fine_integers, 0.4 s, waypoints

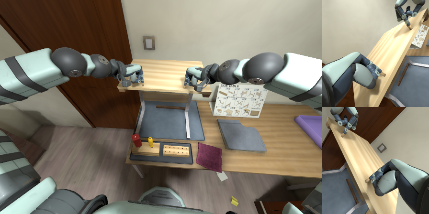R 546 -68 530, 26 25 -94, 83 45 34, 0, tips 18 37 67, 14 40 105, 5 37 62, -9 34 55. L 547 138 530, 26 -24 -93, -85 41 -34, 0, tips 18 -37 67, 15 -39 104, 5 -37 62, -8 -34 55. Base. Head 6 48. Camera 129 8 822, 67 6 -74, 10 -100 0
54646,-6757,53017,15108,25886,5271,0,1789,3694,6740,1448,3989,10452,475,3653,6244,-852,3364,5525,54735,13775,52995,-15688,25524,-5329,0,1763,-3729,6724,1468,-3893,10415,485,-3651,6219,-846,-3356,5530,0,0,0,968,8346

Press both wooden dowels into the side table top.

54770,-6837,51766,15150,25955,5092,0,1856,3677,6742,1419,4039,10499,473,3653,6234,-853,3420,5507,54843,13796,51823,-15747,25590,-5184,0,1760,-3742,6715,1453,-4052,10438,469,-3661,6258,-848,-3356,5519,-9,6,0,968,8346
